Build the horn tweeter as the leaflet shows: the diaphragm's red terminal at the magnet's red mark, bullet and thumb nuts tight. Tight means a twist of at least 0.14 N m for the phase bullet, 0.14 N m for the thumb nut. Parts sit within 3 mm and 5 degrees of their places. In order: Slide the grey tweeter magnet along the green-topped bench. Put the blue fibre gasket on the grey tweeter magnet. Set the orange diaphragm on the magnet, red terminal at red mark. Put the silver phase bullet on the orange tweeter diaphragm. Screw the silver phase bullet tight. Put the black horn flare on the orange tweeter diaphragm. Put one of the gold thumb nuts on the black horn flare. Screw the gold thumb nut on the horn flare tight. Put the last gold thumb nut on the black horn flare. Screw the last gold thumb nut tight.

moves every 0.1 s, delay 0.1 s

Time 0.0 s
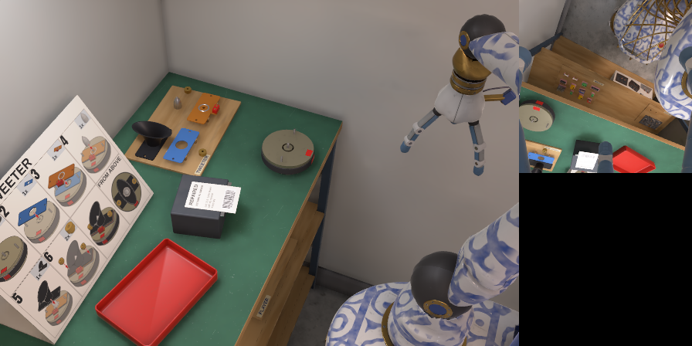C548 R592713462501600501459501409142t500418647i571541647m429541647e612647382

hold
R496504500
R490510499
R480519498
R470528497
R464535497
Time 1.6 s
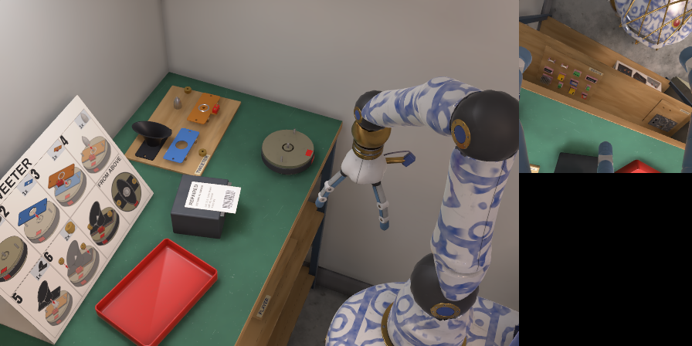C548 R553752459501600500459501409142t500418647i571541647m429541647e576641397

hold
hold
B502497500
B506489501
B511477502
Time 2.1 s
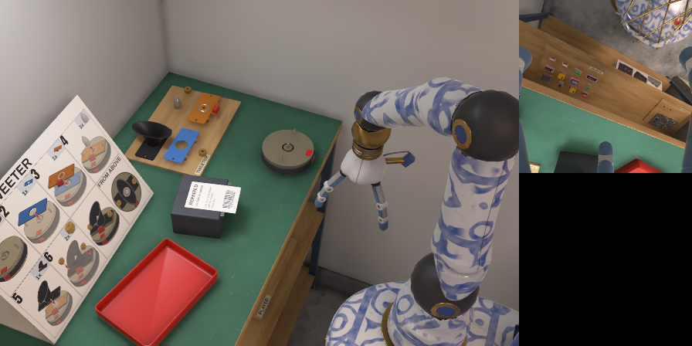C548 R553752462501600501459501409142t500418647i571541647m429541647e576641399

B516466502
B521457502
B525450503
R500500501 B528445504
B530442504
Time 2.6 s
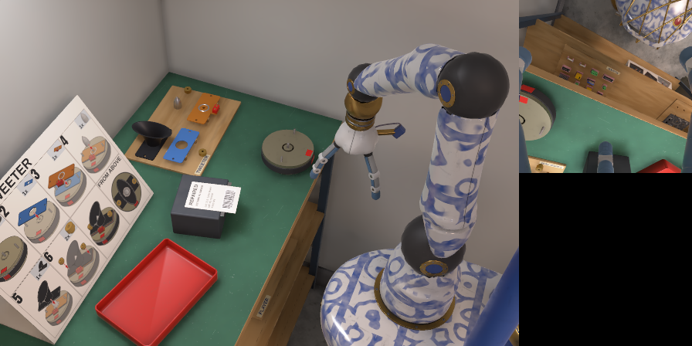C548 R551752486501600501460501409142t500418647i571541647m429541647e575641424

B530441504
B529443504
B527447503
B523453503
B518462502
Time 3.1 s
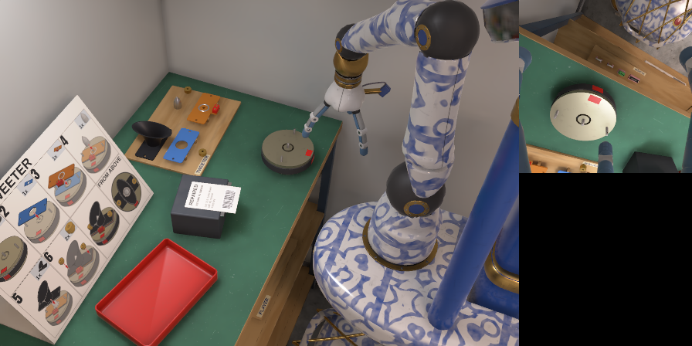C548 R548752517501600500461501408142t500418647i571541647m429541647e573641456

B514473502
B508485501
hold
hold
hold
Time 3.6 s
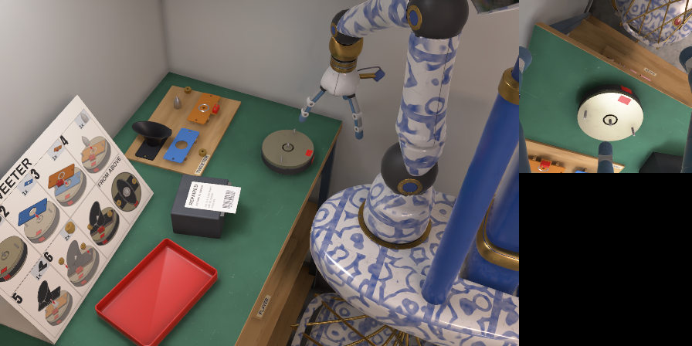C548 R548752525501600500461501408142t500418647i571541647m429541647e573641464

hold
hold
hold
R493500498
R484501496500499500500
R473501494
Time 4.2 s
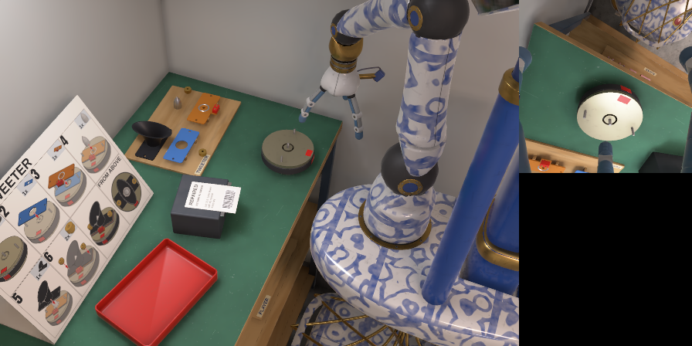C548 R546752525501600501461501408142t500418647i571541647m429541647e571641464

R465502492500498500500
R458502490
R455503489499498501500
R459508490499498501500
R467513491500498501500
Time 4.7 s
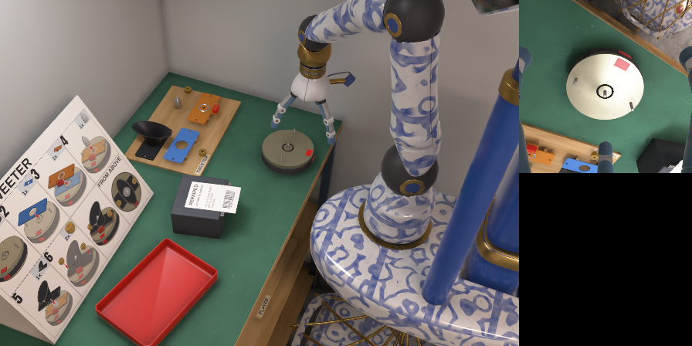C548 R526754520501600500464500407142t500418647i571541647m429541647e558643464

R481515495500499501500
R493514498
R500509500
hold
hold
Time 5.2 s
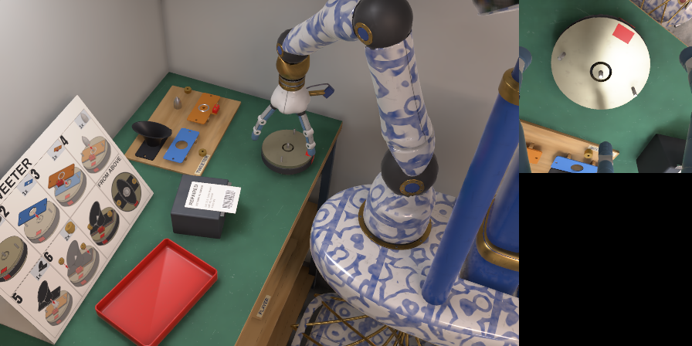C548 R519760518500600500465500406142t500418647i571541647m429541647e551645464

R500500500
R500501500
R500506501500499500500
R501513503
R501519504501499500500
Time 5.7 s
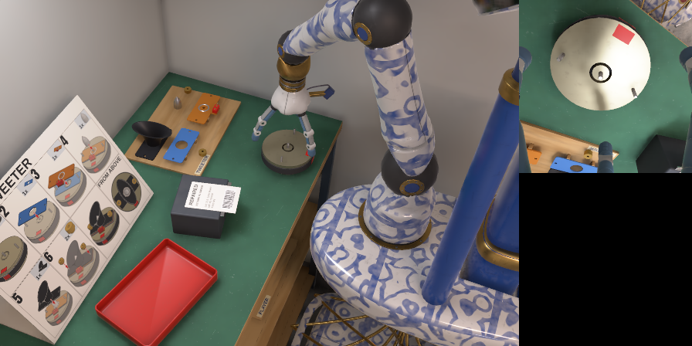C548 R519762518500600500466500406142t500418647i571541647m429541647e548646465

R501523503
R500523502
R500521501
R500516500500500501500e487507505
R500511500e491505503
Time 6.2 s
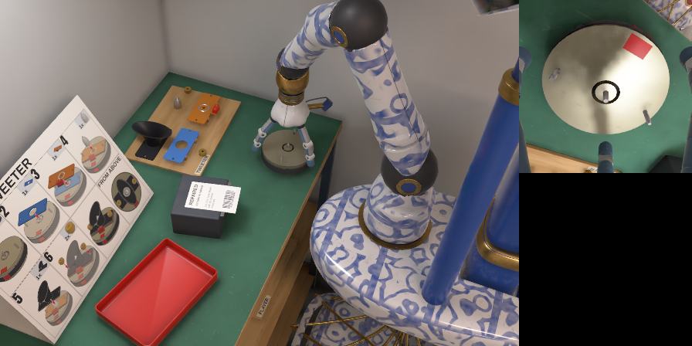C548 R519773519500600501467501406142t500418647i571541647m429541647e540650469

R500506500
hold
hold
Rt500503500i498499500m502499500
Rt500508500i493496500m507496500
Rt500512500i490494500m510494500
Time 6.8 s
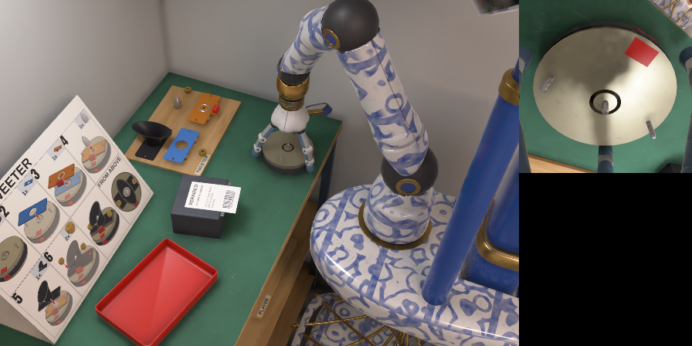C548 R519775519500600501467500406142t500420647i570540647m431540647e539651470

Rt500511500i490495500m509495500
Rt500504500i494497500m506497500
Rt500509503i485491503m515491503
Rt500524504i467480502m533481502
Rt500537502i452472497m547473497
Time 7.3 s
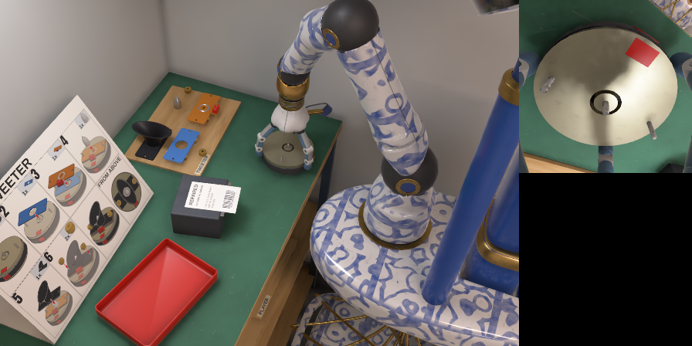C548 R519775519500600501467501406127t500427647i562535647m439535647e539651470

hold
R499500500500502500500
R498500500500505500500
R495500501500510500500
R492500501499514500500i450476496m543473496
